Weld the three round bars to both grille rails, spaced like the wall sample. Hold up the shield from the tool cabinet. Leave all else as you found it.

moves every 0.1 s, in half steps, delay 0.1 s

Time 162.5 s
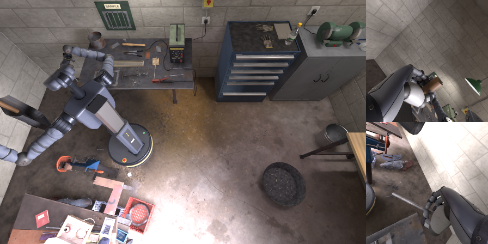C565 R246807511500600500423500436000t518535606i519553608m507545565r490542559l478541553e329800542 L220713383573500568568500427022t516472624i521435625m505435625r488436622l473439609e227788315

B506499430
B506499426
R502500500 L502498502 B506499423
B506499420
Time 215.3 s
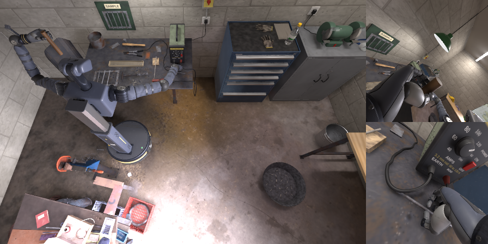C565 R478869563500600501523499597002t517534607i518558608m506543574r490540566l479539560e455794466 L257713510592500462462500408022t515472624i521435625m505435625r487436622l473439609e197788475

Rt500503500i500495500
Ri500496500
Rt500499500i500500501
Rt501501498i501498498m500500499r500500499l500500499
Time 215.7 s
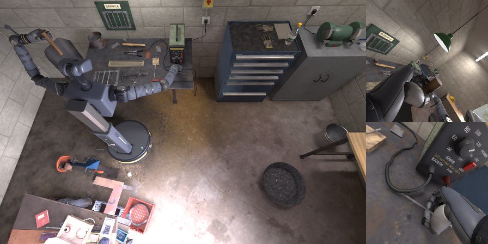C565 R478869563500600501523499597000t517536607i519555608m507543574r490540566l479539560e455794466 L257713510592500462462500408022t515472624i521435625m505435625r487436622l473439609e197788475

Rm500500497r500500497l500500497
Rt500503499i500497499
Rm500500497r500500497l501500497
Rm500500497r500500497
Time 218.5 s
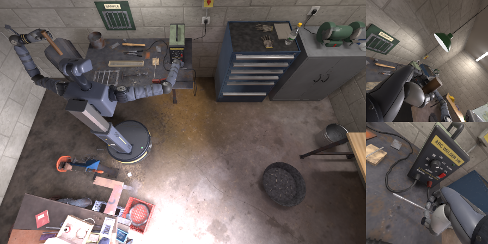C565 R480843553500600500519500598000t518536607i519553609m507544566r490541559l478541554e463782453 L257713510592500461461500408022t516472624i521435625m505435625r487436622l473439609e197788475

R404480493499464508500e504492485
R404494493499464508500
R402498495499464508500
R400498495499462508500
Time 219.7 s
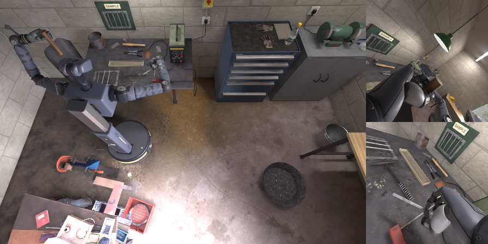C565 R413838549486599493437497578000t518536607i519554609m507544566r490541559l478541554e460785460 L257713510592500462462500408022t516472624i521435625m505435625r487436622l473439609e197788475

R402498495499464506500
R402498495499464508500
R404498495499464508500
R404500493499464508500
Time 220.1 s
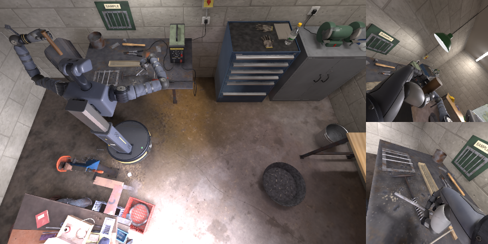C565 R392838548484598488419494558000t518536607i519554608m507544566r490541559l478541554e454789470 L257713510592500462462500408022t516472624i521435625m505435625r487436622l473439609e197788475

R402498493501464508500e460514557
R402498495501462506500e455510560
R402496495499462506500e449514561
R402498495499464508500e442518560
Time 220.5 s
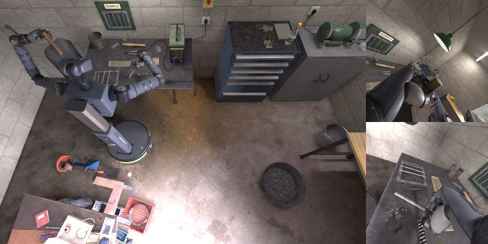C565 R373838547483597484407490536000t518536607i519554608m507544566r490541559l478541554e447791480 L257713510592500462462500408022t516472624i521435625m505435625r487436622l473439609e197788475

R400498495501464508500e436516558
R398500494501464506500e430514557
R398510492501468506500e425516554
R396518492499474506500
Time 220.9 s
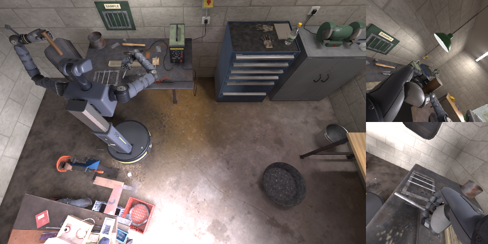C565 R351838546483597480402485510000t518536607i519554608m507544566r490541559l478541554e433795493 L257713510592500462462500408022t516472624i521435625m505435625r487436622l473439609e197788475

R398530492499480504500
R400540493500486502500
R404548493
R408554492e430524517
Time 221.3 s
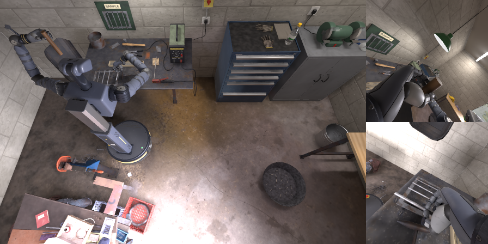C565 R328845544484596477402483496000t518536607i519554608m507544566r490541559l478541554e416800502 L257713510592500462462500408022t516472624i521435625m505435625r487436622l473439609e197788475

R420558492e437522512
R432560494
R459558496
R484548498
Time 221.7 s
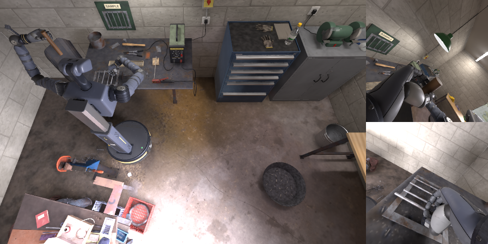C565 R311859543484596477402483497000t518536607i519554608m507544566r490541559l478541554e399807504 L256713510592500462462500408022t516472624i521435625m505435625r487436622l473439609e197788475

R498530498
hold
hold
Rt499503499 Lt503464484r501506498
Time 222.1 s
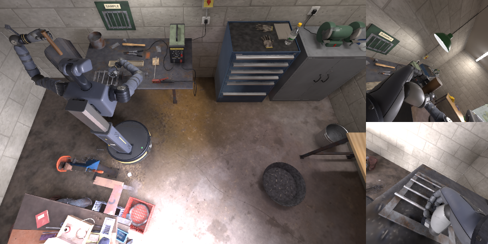C565 R311864542484596477402483497000t518536607i519554608m507544566r490541559l478541554e398809503 L257713510592500462462500408022t516472624i521435625m505435625r487436622l473439609e197788475

hold
hold
R502498500
hold
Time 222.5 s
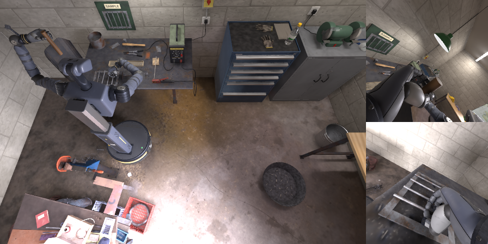C565 R311863543484596477402483497000t517536607i519554608m507544566r490541559l478541554e398809503 L257713510592500462462500408022t515472624i521435625m505435625r487436621l473439609e197788475

R502498500500498500500
hold
hold
hold
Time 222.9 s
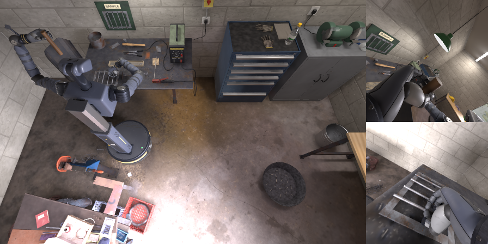C565 R311863543484596477402483496000t517536607i519554608m507544566r490541559l478541554e398809503 L257713510592500462462500408022t515472624i521435625m505435625r487436621l473439609e197788475

R500504502496498499500
R500508502490498500500
R498510502490498500500
R500512500494498499500
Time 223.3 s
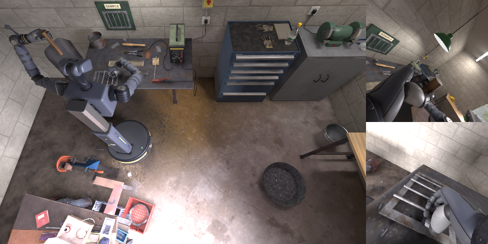C565 R311865543485595471402483496000t517536607i519554608m507544566r490541559l478541554e394810504 L257713510592500462462500408022t515472624i521435625m505435625r487436621l473439609e197788475

R500512500
R502510500
R500506500
R502504500500500500500
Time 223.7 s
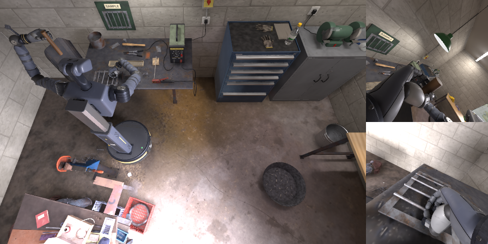C565 R311867543485594470402483495000t517536607i519554608m507544566r490541559l478541554e392810504 L257713510592500462462500408022t515472624i521435625m505435625r487436621l473439609e197788475

R502502500
hold
hold
R502496500
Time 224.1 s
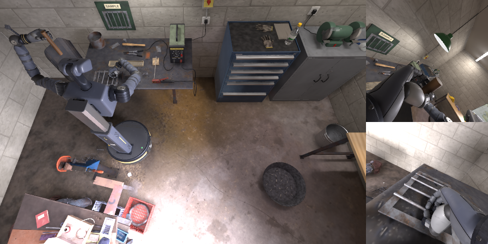C565 R311867543485594470402483495000t517536607i519554608m507544566r490541559l478541554e392810504 L257713510592500462462500408022t515472624i521435625m505435625r487436621l473439609e197788475

R502492500
R500492500500494500500
R500496502500490500500
R498500502500492500500
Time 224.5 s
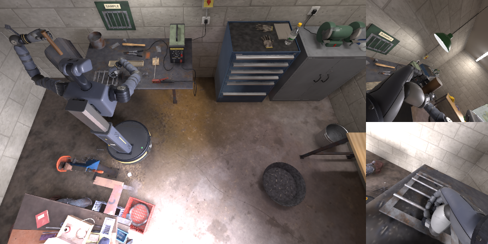C565 R311866543486594470402483493000t517536607i519554608m507544566r490541559l478541554e392810504 L257713510592500462462500408022t515472624i521435625m505435625r487436621l473439609e197788475

R500504500
R502504498
R502504500
hold
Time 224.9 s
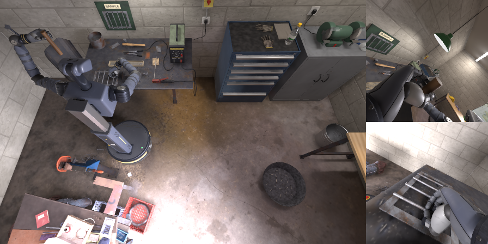C565 R311867543487594470402483490000t517536607i519554608m507544566r490541559l478541554e389810504 L257713510592500462462500408022t515472624i521435625m505435625r487436621l473439609e197788475

R500502500
hold
hold
Rt500502499
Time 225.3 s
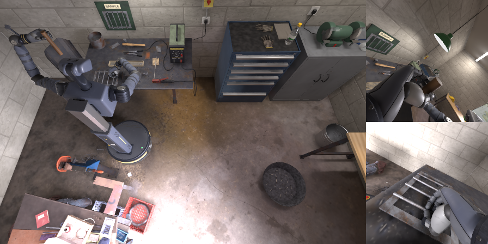C565 R311867543487594470402483490000t517536607i519554608m507544566r490541559l478541554e389810504 L257713510592500462462500408022t515472624i521435625m505435625r487436621l473439609e197788475

Rt500501500i500499500
Rt500499500i500501500
Rt500498500i500502500
Rt500496501i500504500
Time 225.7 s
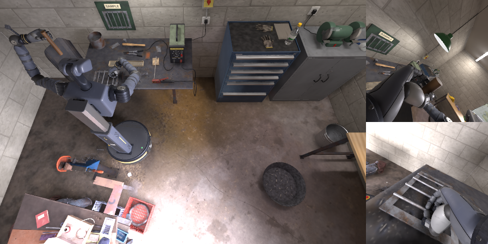C565 R311867544487594470402483490000t517535607i519555608m507544566r490541559l478541554e389810504 L257713510592500462462500408022t515472624i521435625m505435625r487436621l473439609e197788475

R500502498t500495500i499505500
Rt500493501i499506500m500499504r500500502l500500502
Rt500494501i499505500m500500505r500500503
Rt500495500m500500506r500500504l501498503
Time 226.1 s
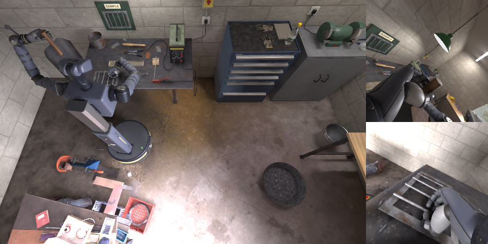C565 R311867543487594470402483490007t517531606i518561608m507544568r490541560l478541555e389810504 L256713510592500462462500408022t515472624i521435625m505435625r487436621l473439609e197788475

Rm500500502l501498503
Rm499500502r500500502l501499503
Rm499500502r500500502
Rm500500502
R504502499l500500501
R504492499r500499501
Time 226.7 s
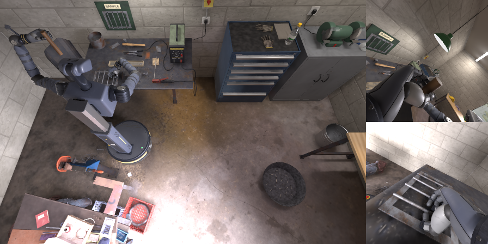C565 R311867543487594470402484490010t518529606i518563608m506543574r490541565l479539559e389810504 L257713510592500462462500408022t515472624i521435625m505435625r487436621l473439609e197788475

R504478499
R506462499t500501501e519482507
R510450498t500504500e528476508
R526432498e544472507 Lt505464484
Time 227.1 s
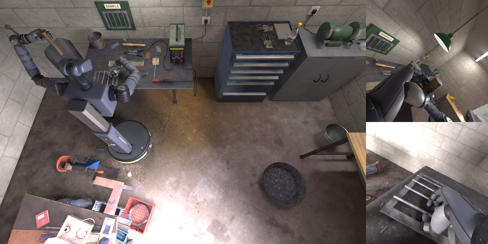C565 R312861543487594470402484490010t518528607i518563608m506543574r490540566l478539560e393806505 L257713510592500462462500408022t515472624i521435625m505435625r487436621l473439609e197788475

R542420499500504502500e563468502
R563424502507514505500
R576440504511524506500
R580458504513530506500
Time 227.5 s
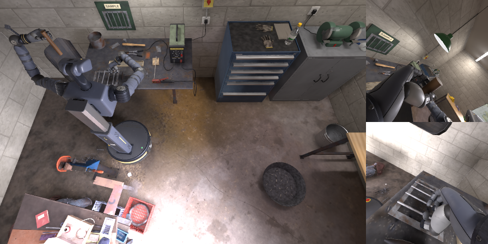C565 R320847544484595473402482494008t518531606i518563608m506544574r490540566l478539560e405802505 L256713510592500462462500408022t516472624i521435625m505435625r487436621l473439609e197788475

R576470504515532508500
R572476505515532508500e595488449
R572476505515534508500
R573476503515534506500
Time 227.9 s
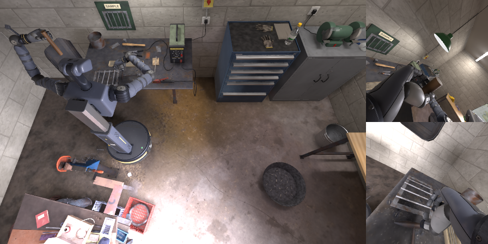C565 R336840546475596489404477515008t518531606i518563608m506544574r490540566l478539560e428800495 L257713510592500461461500408022t516472624i521435625m505435625r487436621l473439609e197788475

R573476503517534505500
R572476505517534507500
R572476505515532508500
R572478505515532508500
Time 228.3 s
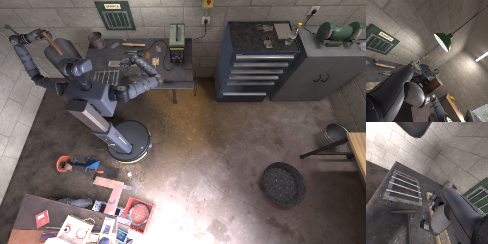C565 R351834547470595508412469536008t518531606i518563608m506544574r490540566l478539560e444797481 L257713510592500462462500408022t516472624i521435625m505435625r487436621l473439609e197788475

R572478505517534505500
R572478505517534505500
R571478503515534508500e539474437
R572480505515534508500
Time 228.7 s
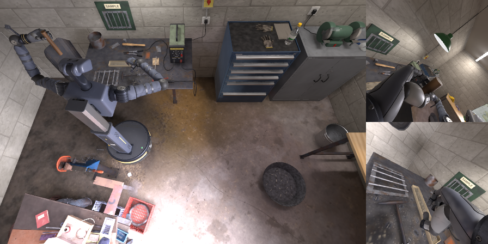C565 R369828550470591530427458554008t518531606i518563608m506544574r490540566l478539560e457791463 L257713510592500462462500408022t516472624i521435625m505435625r487436621l473439609e197788475

R574478505517534507500
R578482504517534505500
R582486506517534505500
R588492509515534508500
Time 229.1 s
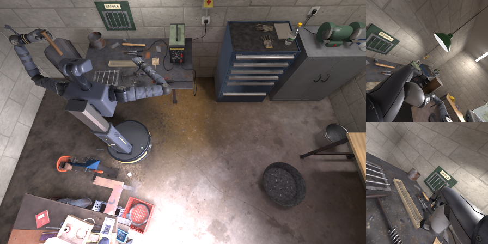C565 R386824551475584548445447564008t518531606i518563608m506544574r490540566l478539560e462791450 L257713510592500462462500408022t516472624i521435625m505435625r487436621l473439609e197788475

R593494510515534508500
R597498511517534505500
R601502513517534505500
R607508514517534505500
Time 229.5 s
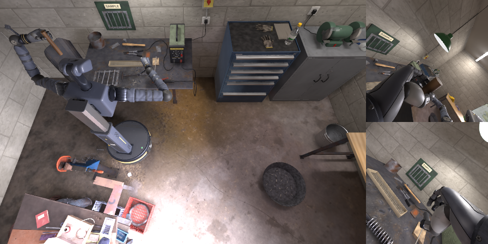C565 R403822554483577561462438569008t518531606i518563608m506544574r490540566l478539560e463794440 L257713510592500462462500408022t516472624i521435625m505435625r487436621l473439609e197788475

R607510514517532505500
R609516511515530506500 Lt503463484r501505499
R609518511513530506500
R609522513513528506500
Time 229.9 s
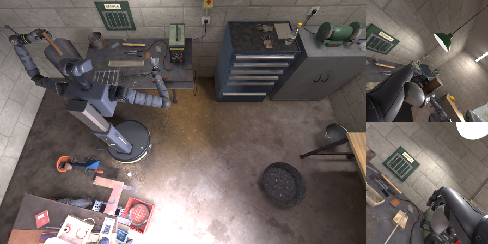C565 R427824557495569572481428567008t518531606i518563608m506544574r490540566l478539560e459806430 L257713510592500462462500408022t516472624i521435625m505435625r488436621l473439609e197788475

R607524514513526504500
R605528514511524504500
R605528512511524504500
R605528512513524504500
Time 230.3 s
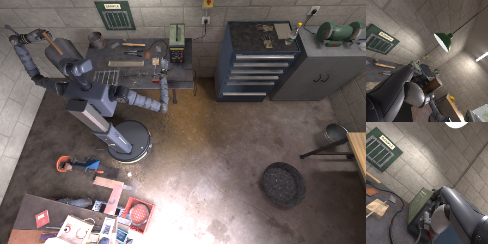C565 R454830560508562578499422562008t518531606i518563608m506544574r490540566l478539560e450821428 L257713510592500462462500408022t515472624i521435625m505435625r488435622l473439609e197788475

R603528514510524502500
R601528515510522502500
R597524513511520504500
R580522510509518503500
